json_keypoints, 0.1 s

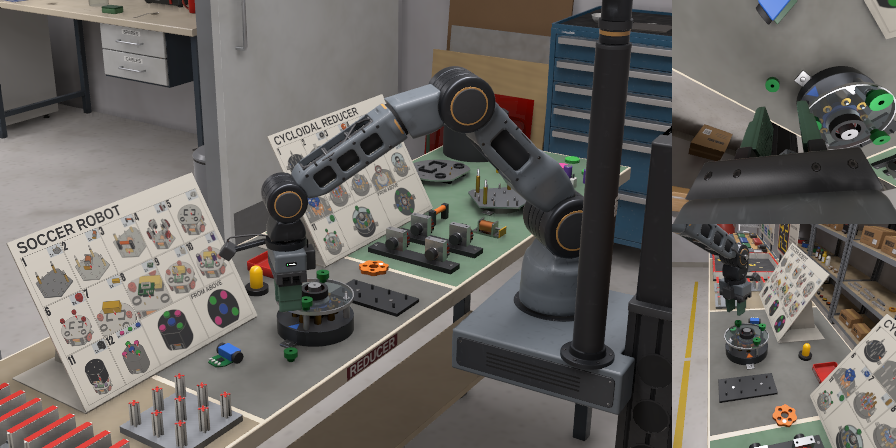R 413 366 111, 0 0 -100, 70 -71 0, 33. Base. Camera -544 1677 899, 51 -78 -37, -84 -54 -2
{"arm": {"points": [412.8, 366.8, 231.3, 394.0, 385.1, 111.2, 431.3, 347.6, 111.4]}, "base": [0.0, 0.0, 0.000]}

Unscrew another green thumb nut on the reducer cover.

{"arm": {"points": [425.7, 354.6, 251.2, 416.4, 379.0, 131.1, 432.5, 328.7, 131.2]}}
